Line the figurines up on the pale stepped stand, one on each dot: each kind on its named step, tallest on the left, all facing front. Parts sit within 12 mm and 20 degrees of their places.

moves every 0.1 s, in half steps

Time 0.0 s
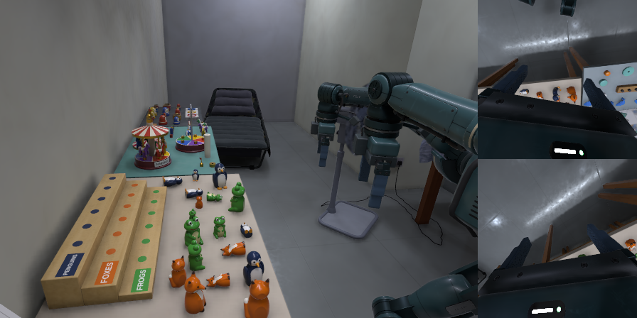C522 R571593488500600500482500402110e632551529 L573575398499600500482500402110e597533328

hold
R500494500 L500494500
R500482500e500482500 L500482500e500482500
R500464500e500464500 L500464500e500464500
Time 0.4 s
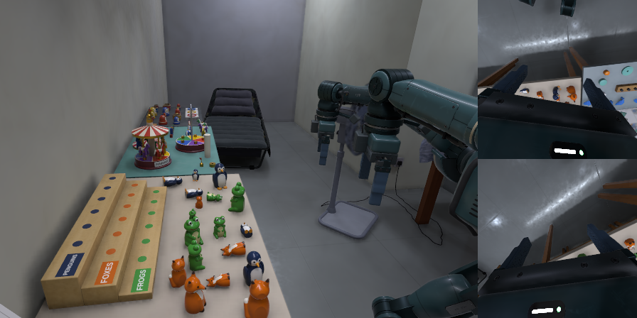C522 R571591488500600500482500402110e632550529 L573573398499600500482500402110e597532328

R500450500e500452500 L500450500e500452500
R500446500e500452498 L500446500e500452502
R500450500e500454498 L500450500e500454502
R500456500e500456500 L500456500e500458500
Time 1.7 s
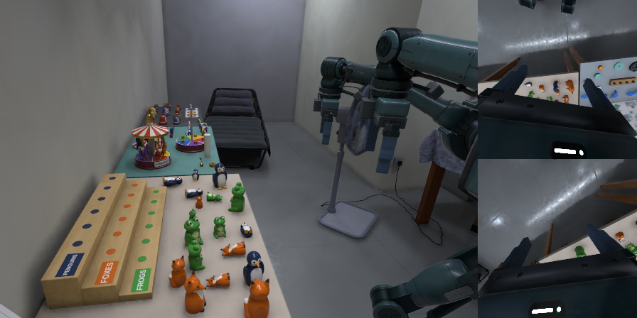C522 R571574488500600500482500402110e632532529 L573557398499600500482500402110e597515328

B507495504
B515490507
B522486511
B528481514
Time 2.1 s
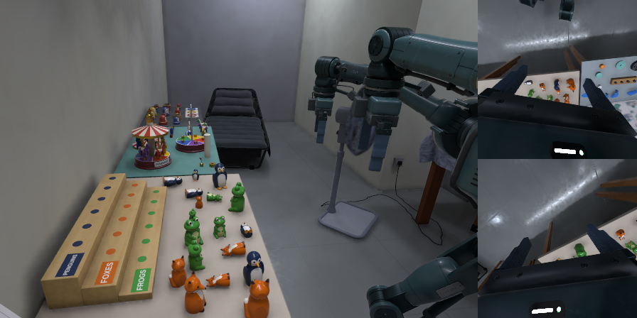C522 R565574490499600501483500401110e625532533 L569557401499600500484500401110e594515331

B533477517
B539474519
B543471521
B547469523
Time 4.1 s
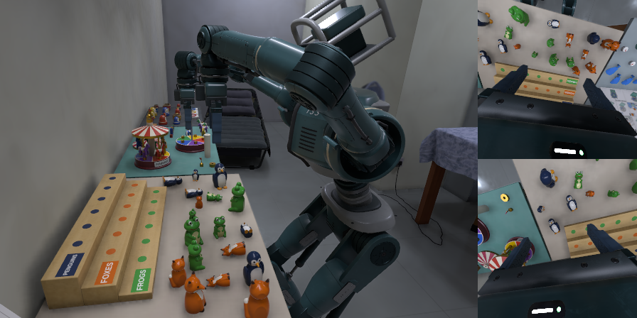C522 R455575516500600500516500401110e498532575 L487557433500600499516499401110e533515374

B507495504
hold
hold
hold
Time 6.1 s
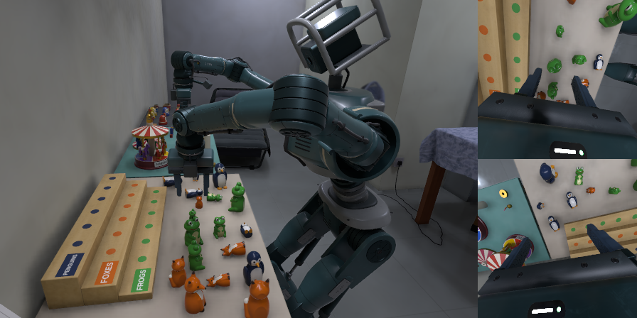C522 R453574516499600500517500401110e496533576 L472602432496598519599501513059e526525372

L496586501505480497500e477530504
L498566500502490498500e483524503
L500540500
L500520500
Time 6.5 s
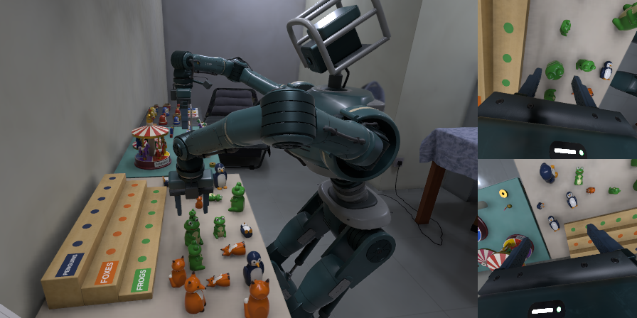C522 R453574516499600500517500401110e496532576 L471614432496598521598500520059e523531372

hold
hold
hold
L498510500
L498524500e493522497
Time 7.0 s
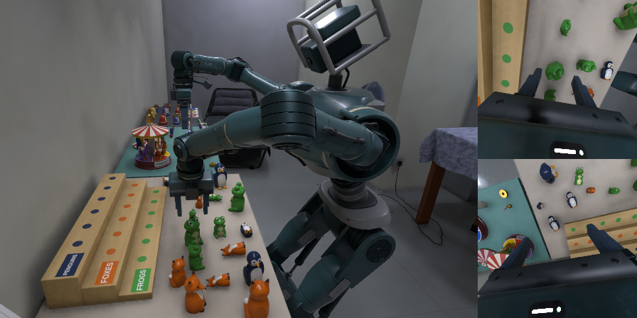C522 R453574516499600500517500401110e496532576 L471615432496598521598500519059e522531372

L498540500e489536494
L498548500e489536496
L498544500
L500536500
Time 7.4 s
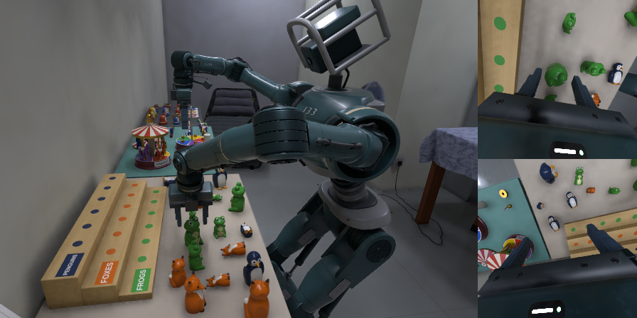C522 R453574516499600500517500401110e496532576 L471624432496598521598500519059e520538372

L500522500
L502512500500500500476
hold
hold
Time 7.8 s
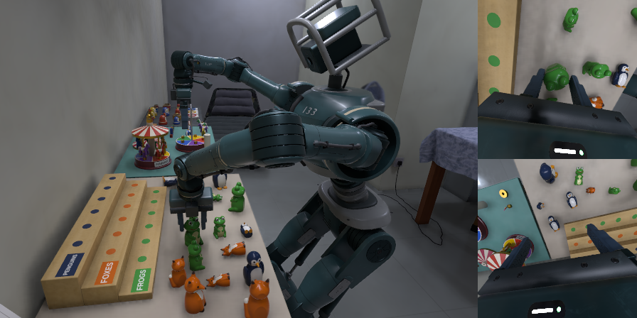C522 R453574516499600500517500401110e496532576 L471627432496598521598500519045e519540372

hold
R500500498500502500460
R503502494500508500460 L498492500
R506506489498516500460 L496480499500498500500
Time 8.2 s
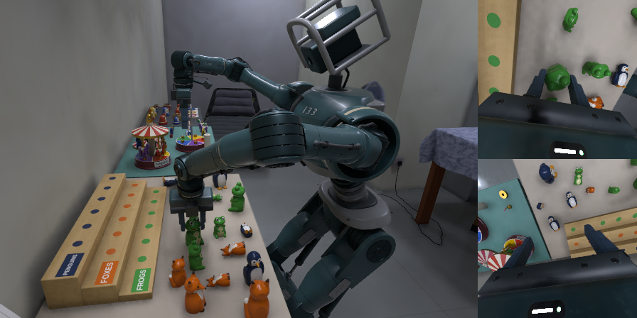C522 R453575516499600500514500401096e496532576 L471626432496598520598500519043e519539372

R513512474494536499460 L482458497498486500490
R518520461492558498460 L467442492498472500500
R522528451492570498460 L447444488496456499500
R524532450493574497467e494496489 L432458485496444499500
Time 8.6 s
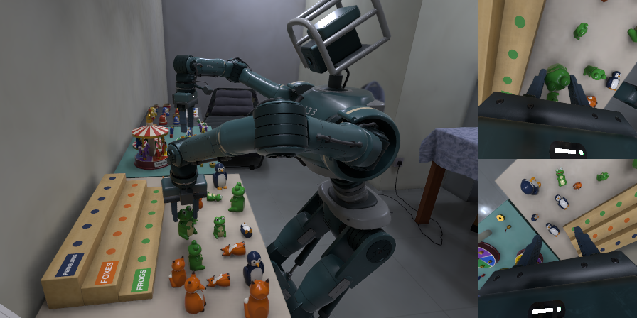C522 R456578508499600496479496402060e494533574 L464616431493598518593500537043e520535373

R524536448491574494500e492496486 L424472483498436500500
R524538448489576494500e491498484 L422480483500434500500
R524546448489576492500e489504484 L422490481500436502500
R522550449491574492500e487504481 L428498482500440502500e474516528
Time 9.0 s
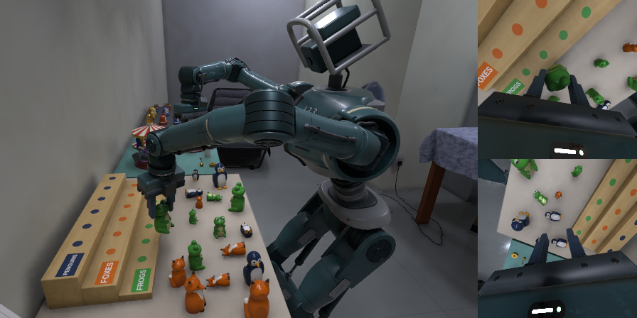C522 R461587497500599489432492427036e493532571 L448612428486598513567500574043e515533381

R522558447492576490500e486506479 L440508484502448502500
R524564448490574490500 L453514489502462502500
R524576452490570488500 L473514495500478502500
R520584457492564488500 L490508498
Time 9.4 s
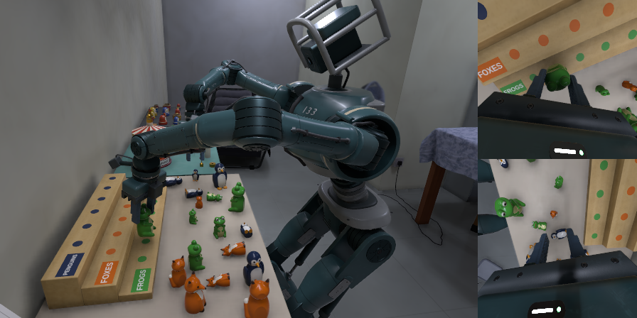C522 R466600487500599483404495472036e489535566 L438614425482598509543500590043e511537385

R517592463494552491500 L498504500500498502500
R514590472495538493500
R509580485497524495500e485528483
R505560493498512498500
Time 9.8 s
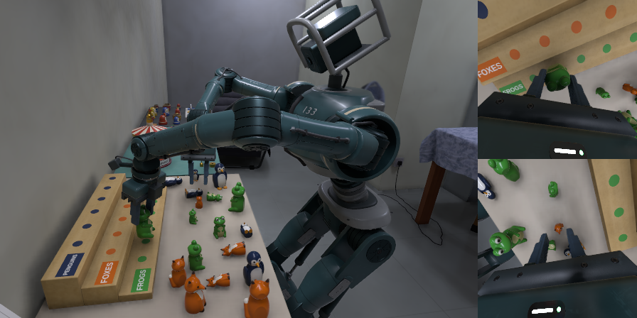C522 R469618481500598480400500501036e485541561 L438614425481598509542500591043e511537385

R500538498498504500500
R500520500
R500506500
hold
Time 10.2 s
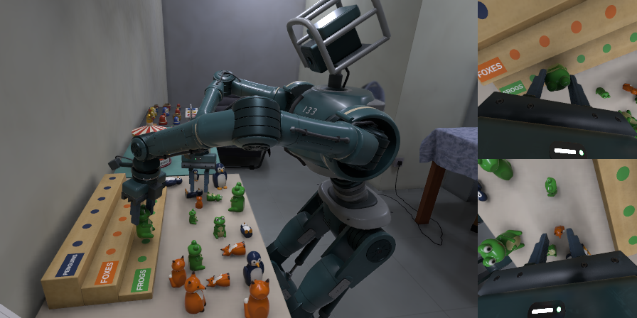C522 R469624481500598479400500503036e484544560 L438614425481598509542500591043e511537385

hold
hold
R500508502 L502506500
R500518502 L502512500
R497528504 L500522500
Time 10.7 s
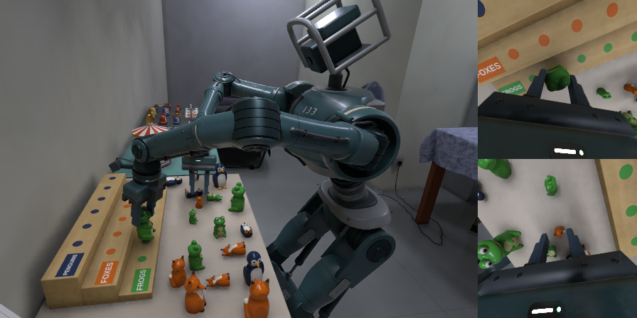C522 R469626481500598479400500503036e484545560 L438616425481598509542500591043e510537385

R497532504 L500526502
R500532502 L502524502
R500526500 L502518502
R500516500 L500510500
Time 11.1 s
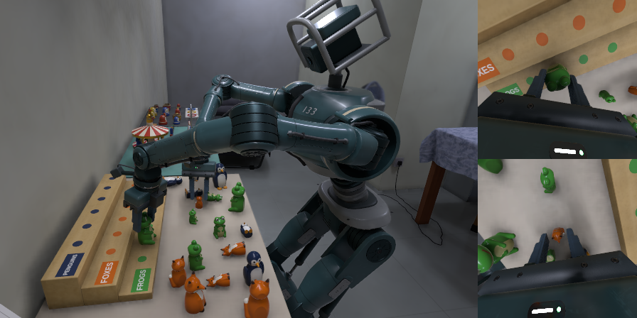C522 R468632481500598479400500503036e483548559 L438621426481598509542500591043e509539385

R500508500500500500476 L500506500500500500517
R500502500
L500502500
hold
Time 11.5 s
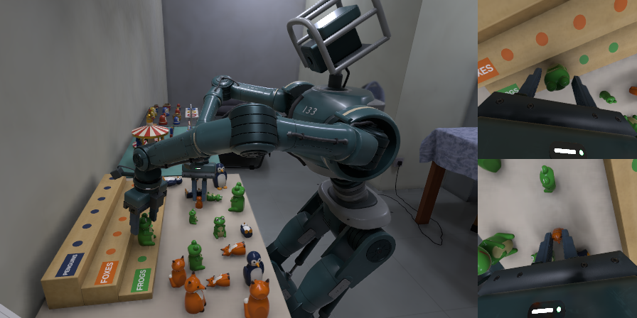C522 R469633481500598479400500503019e483549559 L438621426481598509542500591060e509540385

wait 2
R500498500500500500491 L500498500
R500490500 L500490500
R496476501500502500500 L502476498
R477452506502514500500 L510454488500498500500
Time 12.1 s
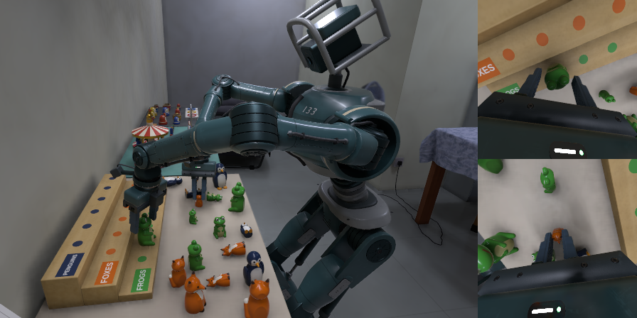C522 R468630481500598479400500503019e483548560 L439619426481598509542500591060e510539385

R451432511504532499500e508462502 L524438472500494500500
R422430516507550497500e507460495 L547450444500490498500e552472439
R401442520507564497500e501470486 L569472417500486498500e571486416
R388456523504572499500e496482477 L582488404500482498500e584506404
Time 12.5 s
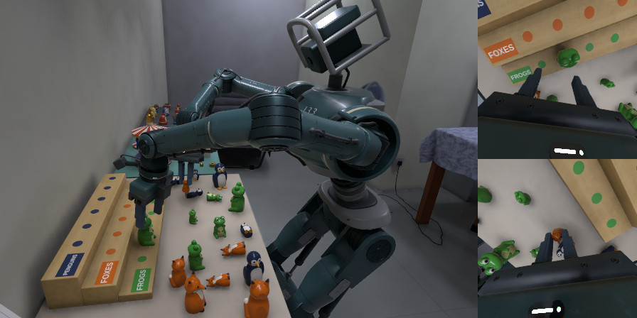C522 R454617484495598483406501535019e484541559 L447610415481598507536500593060e520534374

R383466524504576501500 L584494402500482500492e593512408
R383474526504576503500 L584500404500482500500e596528415
R381480526502578502500 L584504402500482500500e600534424
R383488526499576504500 L581508406500482498500e602542434
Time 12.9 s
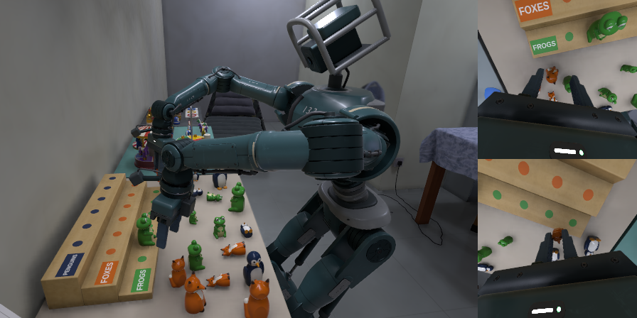C522 R430611490487599490438500579019e482540551 L465609395479598505523500597052e540538356

R390496524499572506500 L577512409500484498500e600546446
R408506521499560506500 L563516425498488500500
R430510515499546506500 L547520444498490500500
R460514509499526504500 L526518470
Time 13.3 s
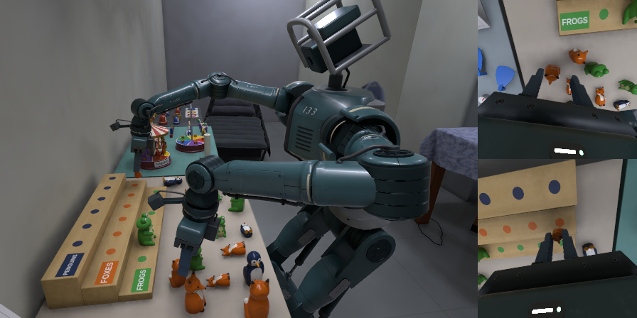C522 R410611494481598496478500597019e480544540 L478612379479598503514500599052e558546347

R481512504500512502500 L510512488
hold
hold
hold
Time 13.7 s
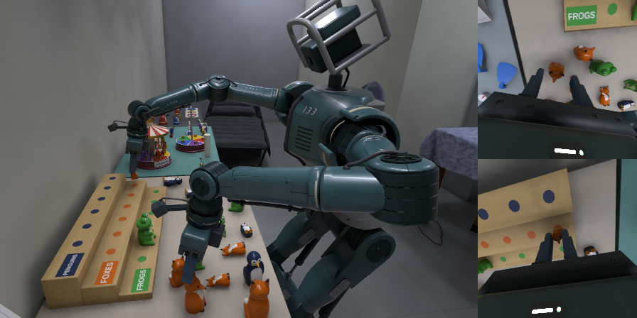C522 R408612494480598496483500599019e479546538 L479614377479598503513500599052e559547346

hold
R500508500 L500512500
R500516498 L500524500
R500524498 L502540500
R498526498 L502546500500498500500e494522499
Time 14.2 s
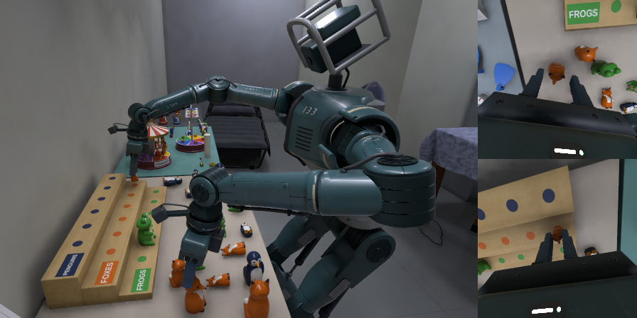C522 R408615494480598496483500598019e479547538 L479618377479598502513500599052e558548346

R498526500500500502500 L502544500
R500520500 L500534498
R502512500 L500522500
R500506500500500500517 L500512500500500500476
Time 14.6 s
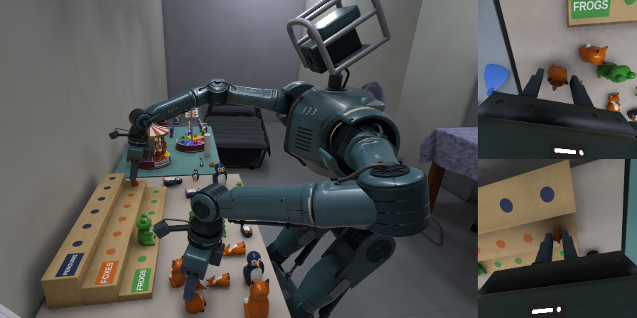C522 R408619494479598496483500599019e479549538 L479626377479598502512500599052e557551346

R500504500
hold
R500500500
hold
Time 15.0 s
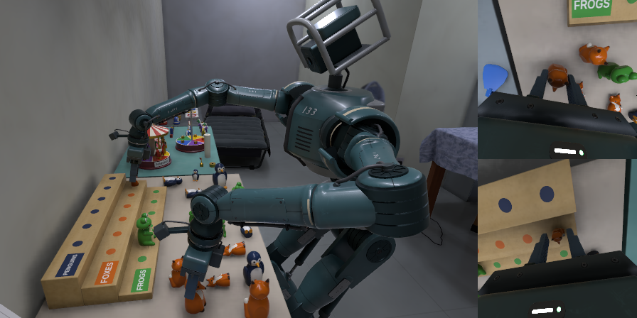C522 R408620494479598496483500599036e479550538 L479626377479598503512500599036e557552346

hold
R500498500 L500498500
R500492500 L500490500500500500490
R502480498 L500474500
R509460494 L500444502
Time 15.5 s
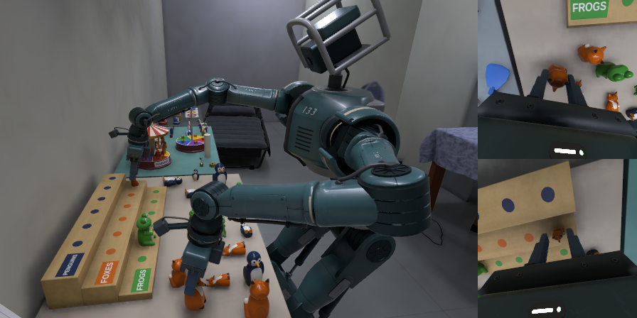C522 R408617494479598496483500599036e479549538 L479623377480598503512500599036e558551346

R521444486500502500500 L497418504
R546448470500506500500 L481404513500498500500
R571468457500510498505 L460406527500494500500
R585488449500512498500 L436420545500490500500e431450530
